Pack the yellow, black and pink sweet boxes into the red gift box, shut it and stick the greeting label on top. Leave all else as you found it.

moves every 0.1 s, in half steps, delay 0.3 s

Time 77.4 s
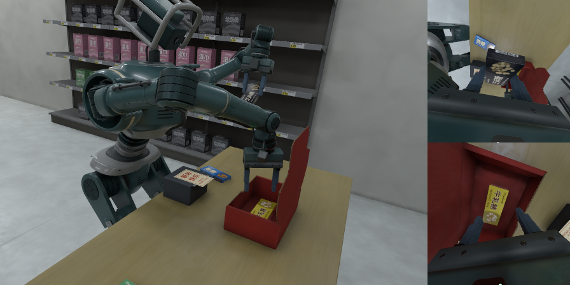C520 R545606448506600500400506495072e483528405 L541548523490598481588500453053e540523603

R465466488499466499500
R464466487499466499468
R465466485497464497500e457482479
R464466487497464497500
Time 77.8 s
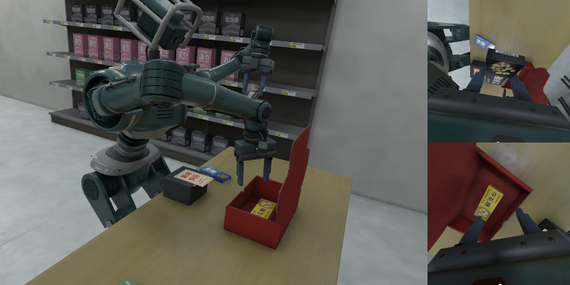C520 R539600445508600501405508470072e476525399 L541548523490598481588500453053e540523603

R464464487499464499500
R464464487499464499500
R467466487499464499500
R467466487497464497500
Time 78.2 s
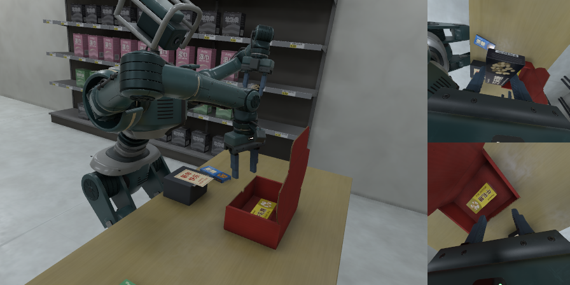C520 R530591442511599502418510443051e466521394 L541548523490598481588500453053e540523603

R465466488496464498500
R464466487497464500500
R464464487499464499500
R467466487499464499500
